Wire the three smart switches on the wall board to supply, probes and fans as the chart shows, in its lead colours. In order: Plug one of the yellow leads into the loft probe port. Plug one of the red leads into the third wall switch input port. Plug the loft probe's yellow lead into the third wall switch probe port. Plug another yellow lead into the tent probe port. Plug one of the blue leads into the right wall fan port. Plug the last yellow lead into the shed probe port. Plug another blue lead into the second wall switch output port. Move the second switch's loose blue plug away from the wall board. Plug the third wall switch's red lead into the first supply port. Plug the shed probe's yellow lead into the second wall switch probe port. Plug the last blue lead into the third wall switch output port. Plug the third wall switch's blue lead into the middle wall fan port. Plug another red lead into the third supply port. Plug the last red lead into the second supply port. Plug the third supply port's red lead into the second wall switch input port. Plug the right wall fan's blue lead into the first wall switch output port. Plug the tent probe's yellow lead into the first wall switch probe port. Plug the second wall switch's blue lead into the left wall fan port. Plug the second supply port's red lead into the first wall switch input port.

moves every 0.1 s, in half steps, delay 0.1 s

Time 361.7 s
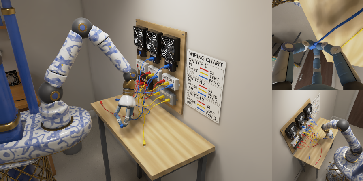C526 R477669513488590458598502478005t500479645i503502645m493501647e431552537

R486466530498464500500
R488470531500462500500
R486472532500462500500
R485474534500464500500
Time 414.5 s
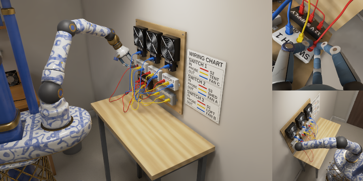C526 R488635627552585500454528584005t500479645i503502646m494502647e409560564

R509500504
R511500504t500524487i469482470m534482469
R513502505502500500500t500527484i466481465m537480463
R516502507t500530481i463479459m539479458
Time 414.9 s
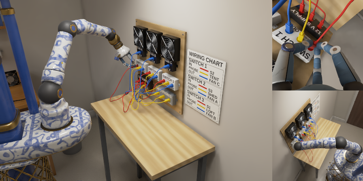C526 R489635628552585500454528584005t500479645i504501646m494502647e410561565

R516502507i463480460
R518502508m538479459
R521502510
R520504508
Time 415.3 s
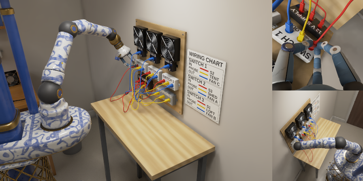C526 R490635629552585500454527585004t500480645i504502646m495502647e411562566

hold
R509502502
R502502502
R500500500
